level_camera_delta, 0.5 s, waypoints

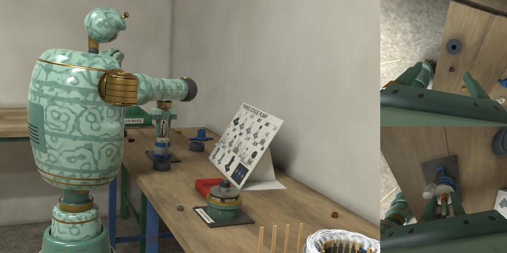R -99 455 1971, 0 100 0, 94 0 35, 32. L -371 347 2296, 0 100 0, 94 0 34, 100. Base. Camera 1412, 1 20 98, 100 -5 0

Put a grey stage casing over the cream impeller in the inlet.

R500485500500499500500 L501512506 B500500500
